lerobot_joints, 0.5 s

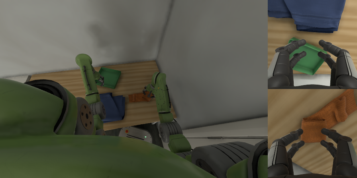R joints -21 -10 45 74 137 132 77, 460 -24 77, 3 11 -99, 21 97 11, 46, tips 19 -31 146, 18 31 147, -18 31 146, -18 -31 146. L joints 33 -23 75 62 63 -152 -35, 403 406 157, 0 0 -100, -41 91 1, 32, tips 18 24 147, 18 -24 146, -18 -24 146, -18 24 146. Torso joints 741. Base. Camera 96 18 789, 46 12 -88, 26 -97 0
{"right_j1.pos": -21.5, "right_j2.pos": -9.6, "right_j3.pos": 44.5, "right_j4.pos": 73.7, "right_j5.pos": 137.0, "right_j6.pos": 132.1, "right_j7.pos": 77.0, "right_grip.pos": 36, "right_thumb_x.pos": 18.8, "right_thumb_y.pos": -30.9, "right_thumb_z.pos": 146.5, "right_index_x.pos": 18.4, "right_index_y.pos": 30.6, "right_index_z.pos": 146.6, "right_middle_x.pos": -18.4, "right_middle_y.pos": 30.7, "right_middle_z.pos": 146.5, "right_ring_x.pos": -18.4, "right_ring_y.pos": -30.8, "right_ring_z.pos": 146.3, "left_j1.pos": 32.7, "left_j2.pos": -22.7, "left_j3.pos": 74.7, "left_j4.pos": 62.3, "left_j5.pos": 63.3, "left_j6.pos": -152.1, "left_j7.pos": -34.9, "left_grip.pos": 25, "left_thumb_x.pos": 18.1, "left_thumb_y.pos": 23.7, "left_thumb_z.pos": 146.5, "left_index_x.pos": 18.4, "left_index_y.pos": -24.1, "left_index_z.pos": 146.1, "left_middle_x.pos": -18.4, "left_middle_y.pos": -24.5, "left_middle_z.pos": 146.2, "left_ring_x.pos": -18.4, "left_ring_y.pos": 23.6, "left_ring_z.pos": 146.2, "t1.pos": 740.8, "forward.pos": 0.0, "left.pos": 0.0, "turn_left.pos": 0.0}

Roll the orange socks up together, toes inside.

{"right_j1.pos": -16.3, "right_j2.pos": -12.0, "right_j3.pos": 41.6, "right_j4.pos": 79.1, "right_j5.pos": 146.1, "right_j6.pos": 126.7, "right_j7.pos": 79.9, "right_grip.pos": 36, "right_thumb_x.pos": 18.8, "right_thumb_y.pos": -31.1, "right_thumb_z.pos": 146.8, "right_index_x.pos": 18.4, "right_index_y.pos": 30.8, "right_index_z.pos": 146.6, "right_middle_x.pos": -18.4, "right_middle_y.pos": 30.9, "right_middle_z.pos": 146.7, "right_ring_x.pos": -18.4, "right_ring_y.pos": -31.3, "right_ring_z.pos": 146.5, "left_j1.pos": 32.7, "left_j2.pos": -22.7, "left_j3.pos": 74.7, "left_j4.pos": 62.3, "left_j5.pos": 63.2, "left_j6.pos": -152.1, "left_j7.pos": -35.0, "left_grip.pos": 25, "left_thumb_x.pos": 18.1, "left_thumb_y.pos": 23.7, "left_thumb_z.pos": 146.5, "left_index_x.pos": 18.4, "left_index_y.pos": -25.0, "left_index_z.pos": 146.5, "left_middle_x.pos": -18.4, "left_middle_y.pos": -24.9, "left_middle_z.pos": 146.2, "left_ring_x.pos": -18.4, "left_ring_y.pos": 24.2, "left_ring_z.pos": 146.1, "t1.pos": 740.7, "forward.pos": 0.0, "left.pos": 0.0, "turn_left.pos": 0.0}
